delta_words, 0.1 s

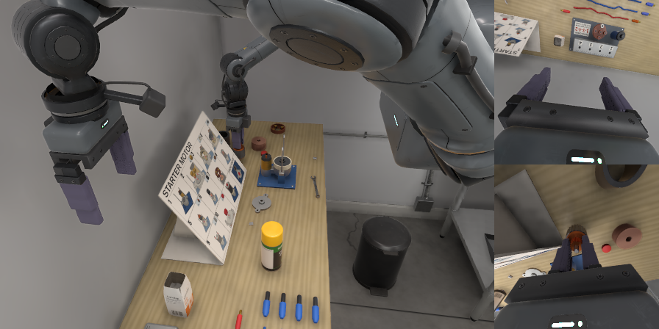R -53 706 1066, 0 100 0, 32 0 95, 22. L -204 318 371, 0 100 0, -17 0 -99, 94. Base. Camera 797, -2 60 80, 100 3 0

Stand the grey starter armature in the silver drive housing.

R right 1 up 6 away 1 tipaway 0 close 22 L right 0 B500500500
